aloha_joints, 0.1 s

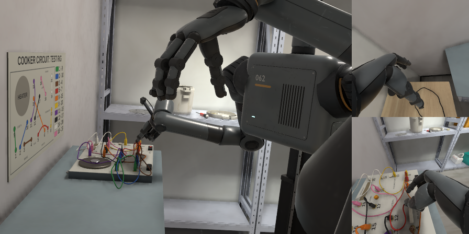R joints -37 14 36 125 -8 -84 128, 174 -666 104, 45 -42 -79, -80 -59 -15, 7, tips 17 30 124, 25 62 124, 6 44 75, -13 41 67. L joints 63 71 -31 124 71 -97 60, 548 185 416, 0 0 -100, -100 0 0, 96, tips 17 13 122, 29 -106 123, 6 -107 125, -18 -107 121. Torso joints 733. Base. Camera 878 639 468, -55 -82 -17, -84 54 8
[1.105, 1.233, -0.536, 2.170, 1.242, -1.695, 1.048, 1.00, 0.017, 0.013, 0.122, 0.029, -0.106, 0.123, 0.006, -0.107, 0.125, -0.018, -0.107, 0.121, -0.648, 0.246, 0.622, 2.174, -0.138, -1.466, 2.236, 0.07, 0.017, 0.030, 0.124, 0.025, 0.062, 0.124, 0.006, 0.044, 0.075, -0.013, 0.041, 0.067, 0.733, 0.000, 0.000, 0.000]

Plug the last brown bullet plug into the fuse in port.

[1.109, 1.231, -0.537, 2.168, 1.243, -1.697, 1.048, 1.00, 0.017, 0.013, 0.122, 0.029, -0.106, 0.123, 0.006, -0.107, 0.125, -0.018, -0.107, 0.121, -0.807, 0.259, 0.664, 2.215, 0.063, -1.212, 2.033, 0.07, 0.016, 0.030, 0.124, 0.025, 0.063, 0.125, 0.006, 0.044, 0.074, -0.013, 0.041, 0.067, 0.732, 0.000, 0.000, -0.001]
